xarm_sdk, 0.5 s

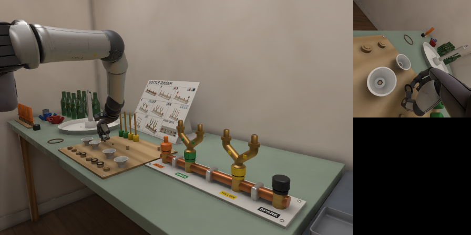R 457 155 18, 0 0 -100, 0 100 0, 7, tips 15 24 90, 15 51 91, 5 36 58, -8 35 51. Base. Camera -16 -775 318, 69 70 -20, 71 -71 -1
arm.set_servo_cartesian([457.2, 154.7, 18.0, -179.9, -0.1, 179.8])
arm.set_gripper_position(72)
arm.move_thumb(14.5, 24.5, 90.5)
arm.move_index(14.9, 51.3, 91.5)
arm.move_middle(5.5, 36.5, 57.8)
arm.move_ring(-8.4, 34.9, 51.2)
base.move(0.0, 0.0, 0.0)

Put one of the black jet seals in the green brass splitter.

arm.set_servo_cartesian([424.5, 144.4, 48.0, -179.9, -0.8, 167.9])
arm.set_gripper_position(40)
arm.move_thumb(14.5, 25.7, 89.9)
arm.move_index(15.0, 48.6, 90.1)
arm.move_middle(5.4, 36.5, 57.7)
base.move(0.1, 0.0, 0.0)
